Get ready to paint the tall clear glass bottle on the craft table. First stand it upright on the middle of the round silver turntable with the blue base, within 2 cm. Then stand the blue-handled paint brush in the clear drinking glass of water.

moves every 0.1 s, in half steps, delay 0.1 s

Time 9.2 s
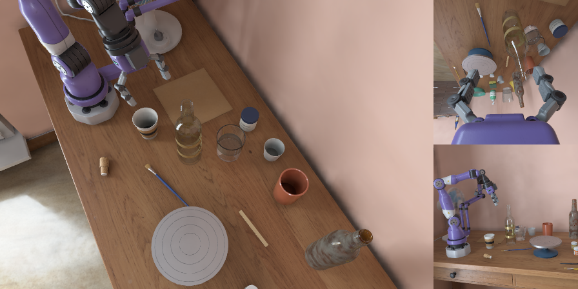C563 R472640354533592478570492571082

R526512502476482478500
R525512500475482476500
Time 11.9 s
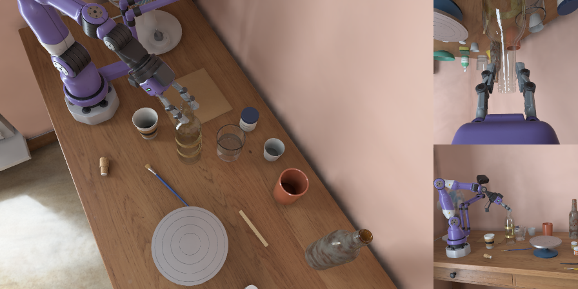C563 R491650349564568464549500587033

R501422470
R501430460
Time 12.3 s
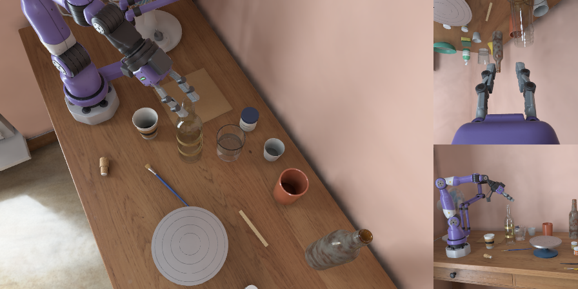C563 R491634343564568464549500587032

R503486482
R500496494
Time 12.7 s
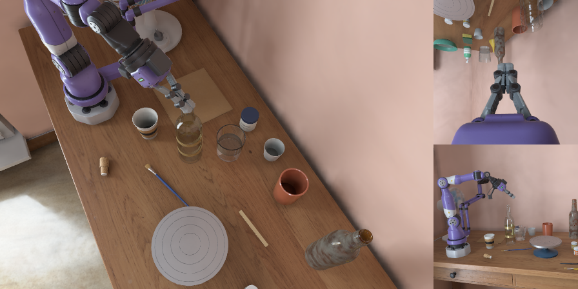C563 R491631340564568464549500587000

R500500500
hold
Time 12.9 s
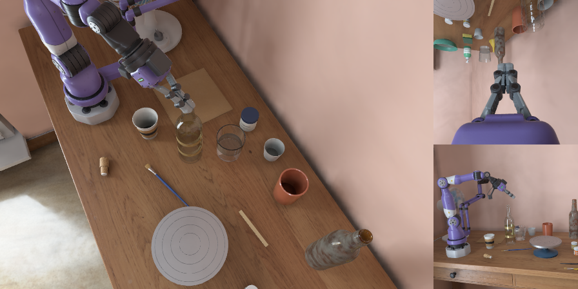C563 R491631339564568464549500587000

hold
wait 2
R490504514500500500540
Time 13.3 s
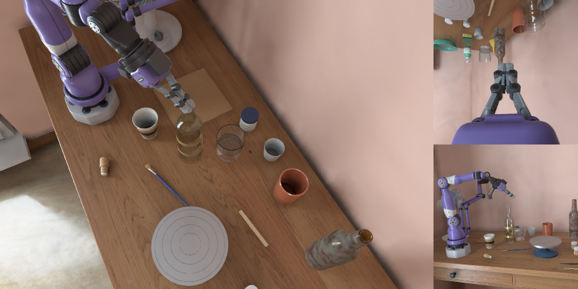C563 R491631340564567464549500587000

R478510530500502500540
R467520547500502500540
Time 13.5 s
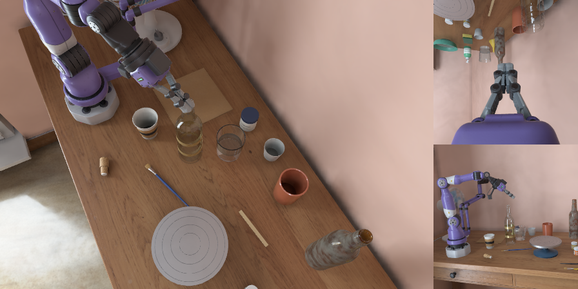C563 R490631341564568464549500587000

R461530555500502500540
R465538554500500500540
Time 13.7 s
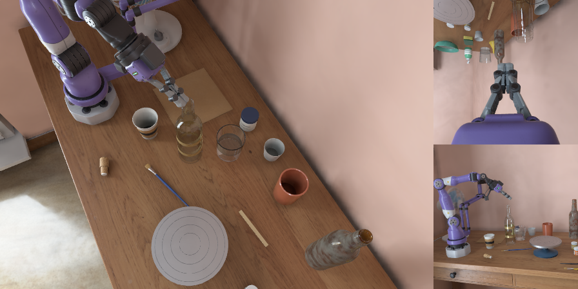C563 R487633346564567463550500587000

R472542549501498502540
R482538535501496502540
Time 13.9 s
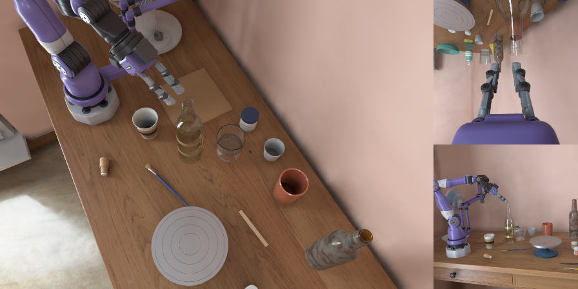C563 R483637352564567463550500587033

R490530520503496501532
R497516509
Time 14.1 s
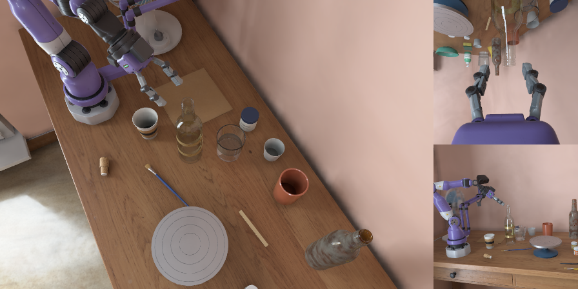C563 R481640355565567463549500587053

hold
hold
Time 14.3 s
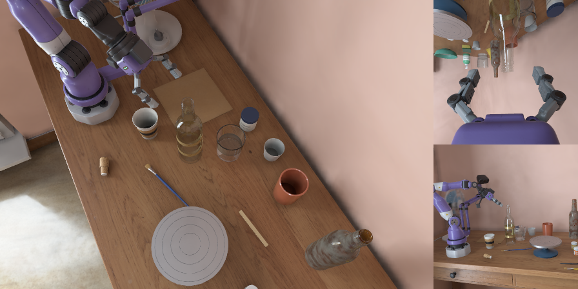C563 R480643357565567465548500588082

R500500500
R502504499
R514516491
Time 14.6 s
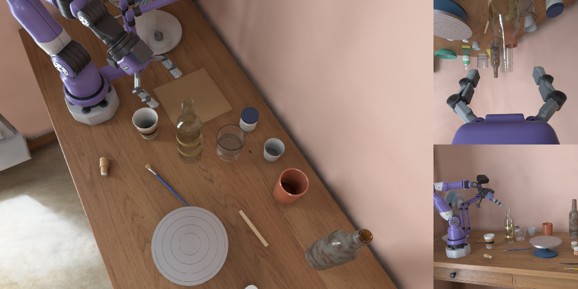C563 R480643357565568465548500588082

R527528485
R536538480
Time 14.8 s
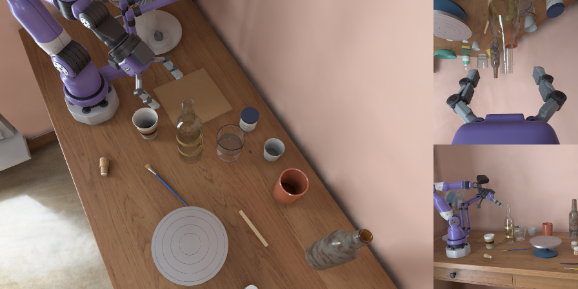C563 R481645356565568465548500588082

R539540479
R532534483
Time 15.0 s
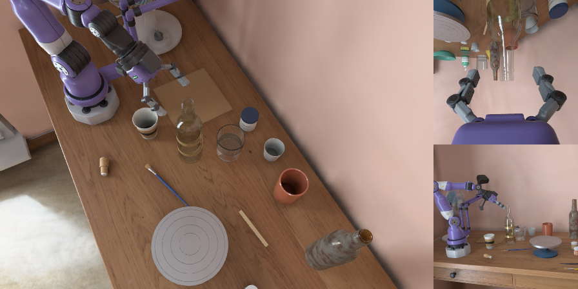C563 R485649354565568465548500588082

R523526488499500498460
R514516491499500498460
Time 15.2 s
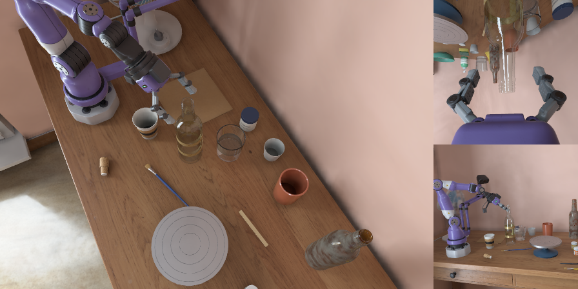C563 R488652352564568465548500588082

R507508496500500500460
R504502499
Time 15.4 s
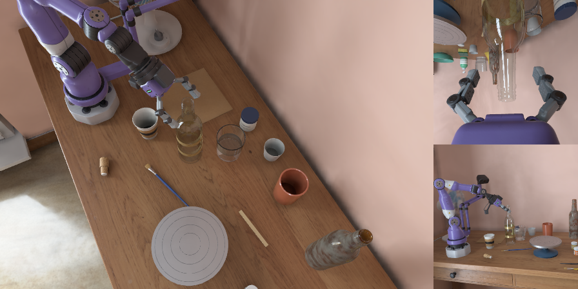C563 R491655351565567465548499588082

hold
R500500500500500500460
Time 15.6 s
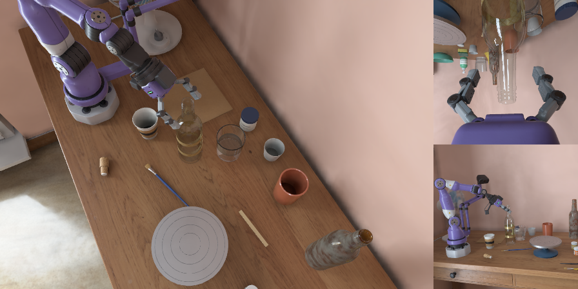C563 R491655351565568465548500588077

R500500500500500500460
R500500500500500500460
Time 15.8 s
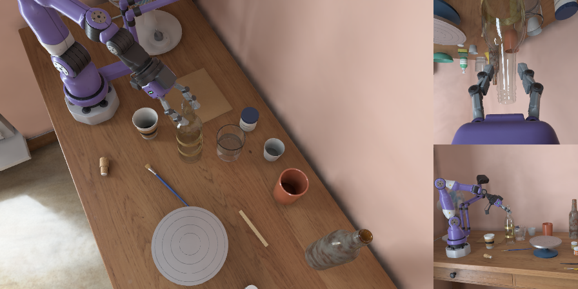C563 R491655351565568465548500588041

R500500500500500500460
R500500500500500500460
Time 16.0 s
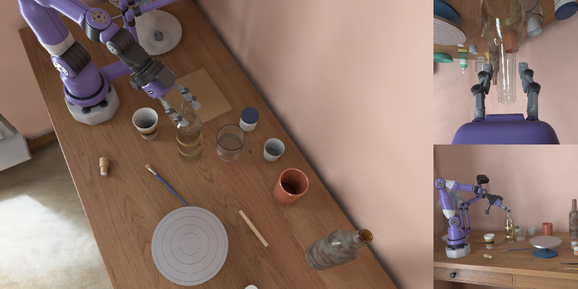C563 R491655351565568465548500588042

R500500500500500500460
hold
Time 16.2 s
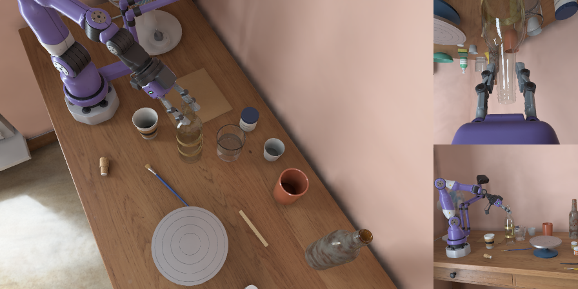C563 R491655351565568465548500588032

hold
R500484500
R499464498
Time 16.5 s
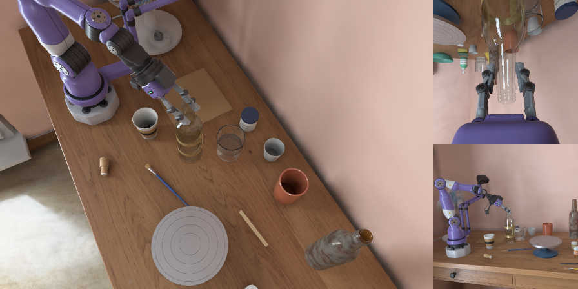C563 R491655351565567465548500588032

R502438493
R501420485
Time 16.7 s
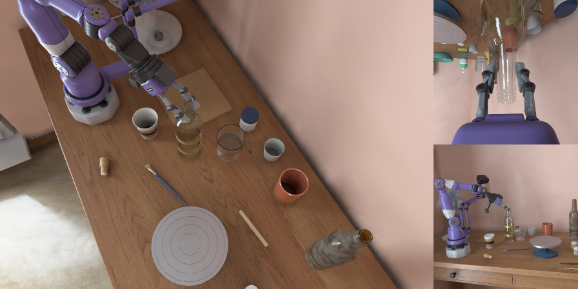C563 R491652351564568465548500588032

R501418470
R501426460
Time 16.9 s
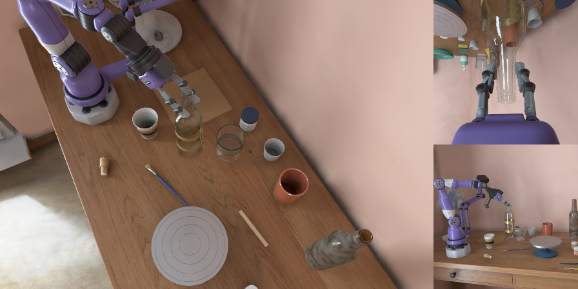C563 R491643349564568465548499588032

R502446461497500499500
R501466470
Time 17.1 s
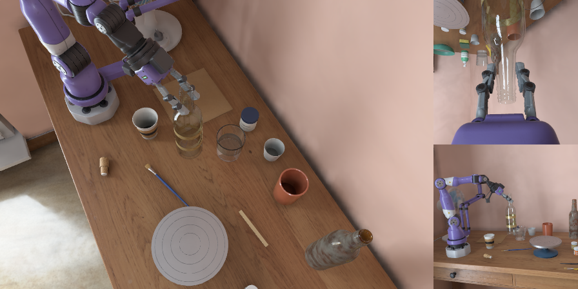C563 R491637346564568466548499588032

R501482483
hold
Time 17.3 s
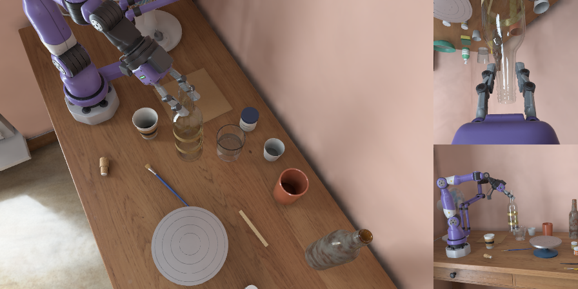C563 R491632342564568465548500588032

hold
hold
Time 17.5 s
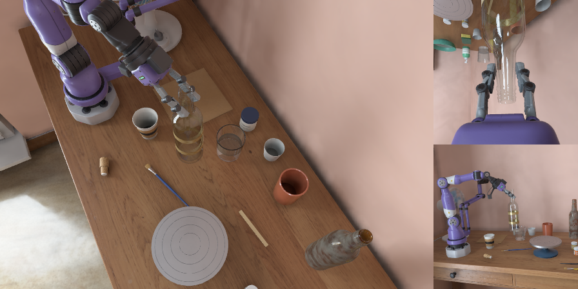C563 R492631341565568465548500588031

R500498481500506500500
R501498460500512500500
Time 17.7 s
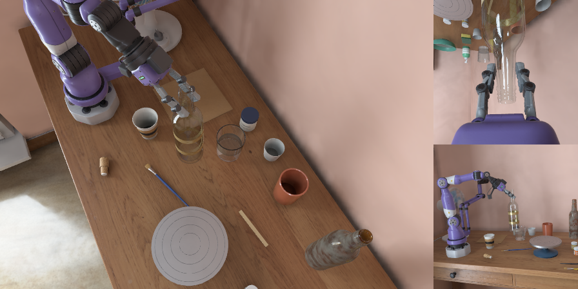C563 R492631341565568465548500588031

R502498436499516498500
R503498419499522498500
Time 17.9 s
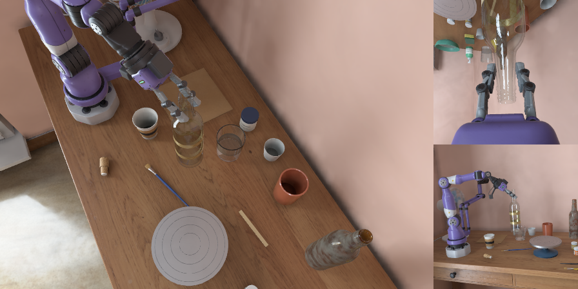C563 R492631336563568462551500586031

R502498409500524500500
R502496405500524500500
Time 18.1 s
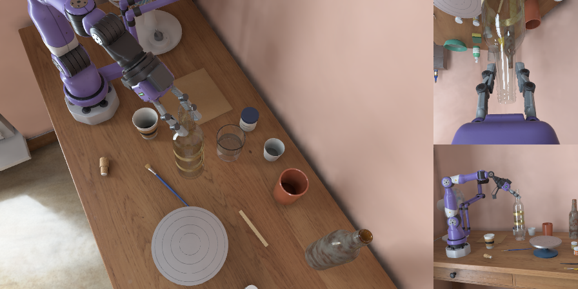C563 R492631330561568459556500583031

R502496403499524498500
R501496401497524499500
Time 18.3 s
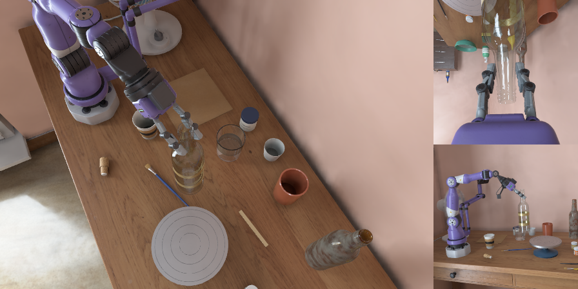C563 R493630317556568453565500576031

R502496403497522499500
R502498405499520498500
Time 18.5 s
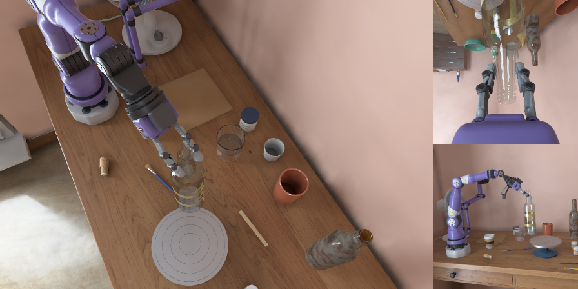C563 R493630309553568449570500572031

R502504411499516498500
R502510423497514499500
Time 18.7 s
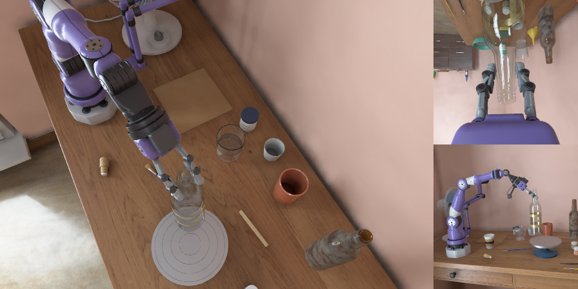C563 R493630296547568444576500565031

R501520451498510501500
R499526477500504500500
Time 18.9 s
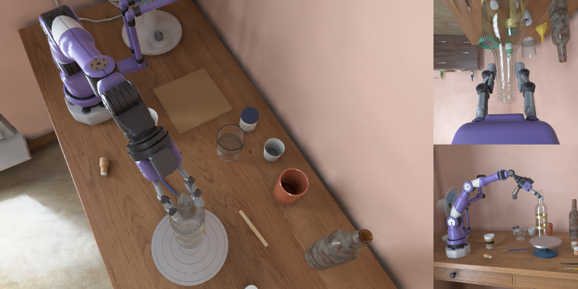C563 R493632287545568441580500561031

R499520492
R499512498500500500532
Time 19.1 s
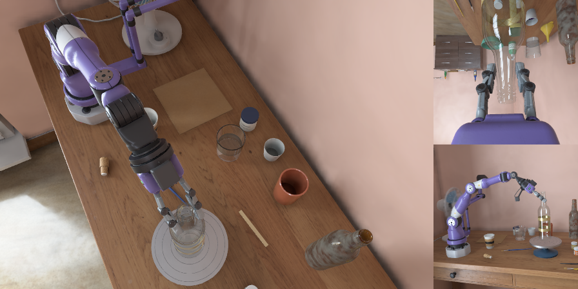C563 R493635284544567440581500559031

R501504502
R501504502
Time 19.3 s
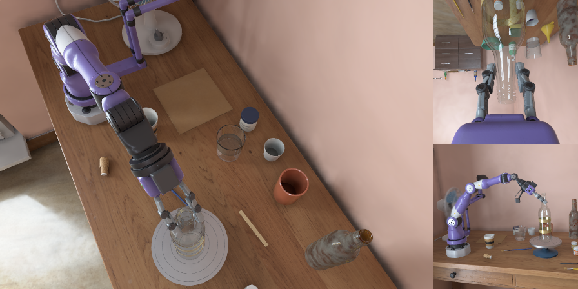C563 R493636284544567440581500559032

hold
hold
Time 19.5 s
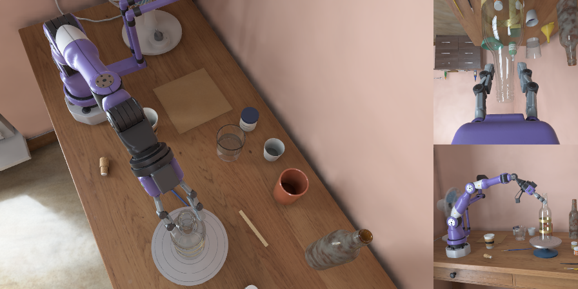C563 R493636284544567440581500559047

R500500500
hold
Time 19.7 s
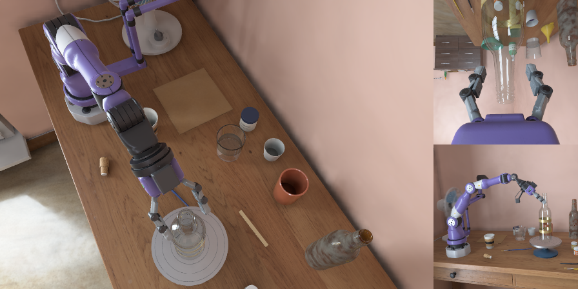C563 R493637284544567440581500559064

hold
R489500516
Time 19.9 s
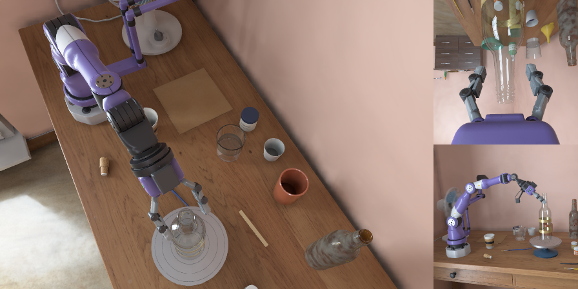C563 R493637284544567440581500559064

R474504536503500501500
R469520552508500506500
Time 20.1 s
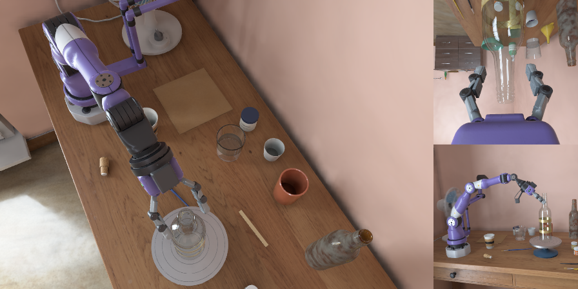C563 R492637285544567440581500559064

R469540559514498510500
R480560553520496517500
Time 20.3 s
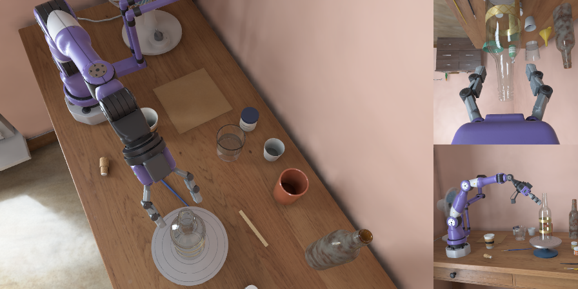C563 R489638291543569442581500559064

R489574544526494521468
R493578538526492523500
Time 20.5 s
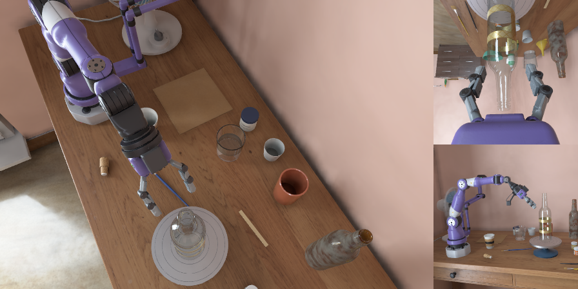C563 R486644297539575447580500560064

R495578537526492523500
R495578537526494523500
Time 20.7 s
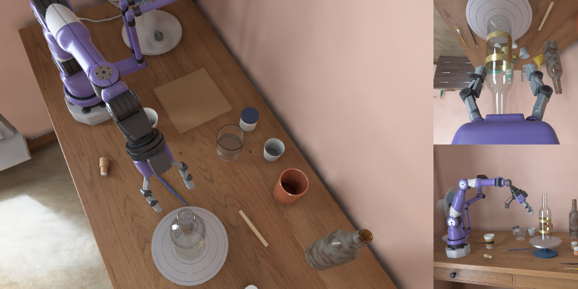C563 R486653301534583456578501563064

R493578538526494523500
R493576538526492523500
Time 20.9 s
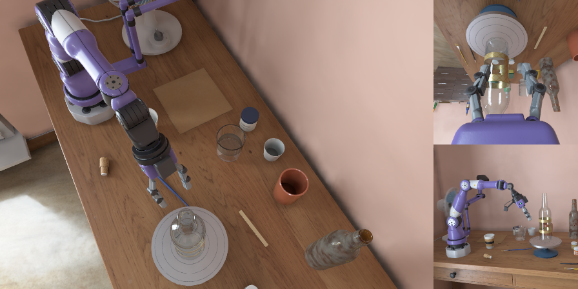C563 R485662305527590466576502565042

R493574538526492521500
R493576538526492521500
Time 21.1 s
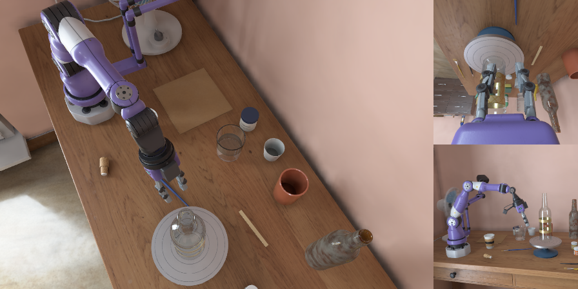C563 R485670309520595475574502567032

R493576538526494523500
R494576533523494520500
